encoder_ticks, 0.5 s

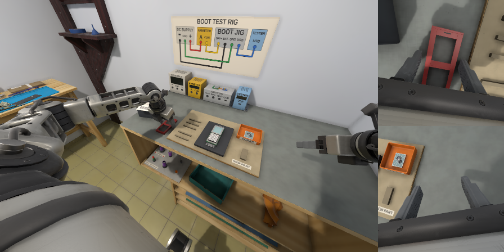R joints 37 25 -20 108 -141 90 4, 546 -162 121, 57 31 -76, 47 -88 0, 70. L joints 43 69 -49 98 -114 73 28, 477 399 17, 31 2 -95, 5 -100 0, 67. Torso joints 356. Base. Camera 112 44 436, 64 39 -66, 52 -85 0
2470,2328,1824,3273,449,3077,2094,70,2538,2830,1489,3167,748,2874,2367,67,356,0,0,2048

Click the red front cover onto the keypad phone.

2469,2328,1824,3273,449,3077,2094,70,2548,2833,1494,3173,755,2890,2367,41,356,0,0,2048
